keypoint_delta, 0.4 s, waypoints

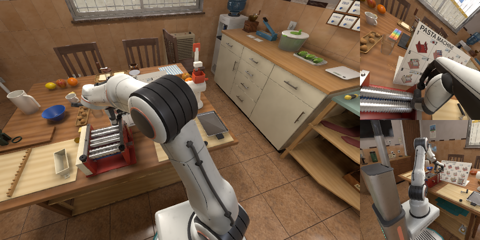R -338 594 585, 0 100 1, 2 -1 100, 14, tips 28 41 156, 25 91 157, 9 62 105, -14 57 94, -30 56 84. Base. Head -18 46. Camera 725, 0 72 70, 100 0 0

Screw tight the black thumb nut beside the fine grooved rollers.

R503502501502500515501501486t497512495i501491496m500500497r500500497l500500498 B500500500 E501500
